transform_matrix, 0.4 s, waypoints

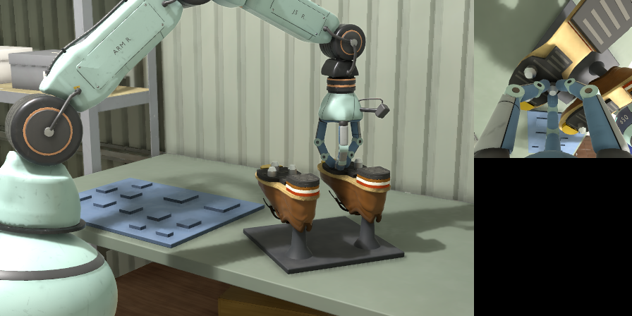R 493 -292 950, -1 0 -100, -93 38 0, 13, tips 0 -14 146, 12 7 146, -13 7 145. Base. Camera -780 -982 1295, 78 59 -23, 60 -80 -1
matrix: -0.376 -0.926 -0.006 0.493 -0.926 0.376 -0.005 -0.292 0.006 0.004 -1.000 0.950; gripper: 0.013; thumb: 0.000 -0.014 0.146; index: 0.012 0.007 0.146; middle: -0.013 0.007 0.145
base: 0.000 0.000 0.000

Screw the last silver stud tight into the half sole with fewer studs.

matrix: -0.032 -0.999 -0.005 0.494 -0.999 0.032 -0.003 -0.291 0.003 0.004 -1.000 0.951; gripper: 0.020; thumb: 0.000 -0.018 0.146; index: 0.016 0.009 0.146; middle: -0.017 0.009 0.146
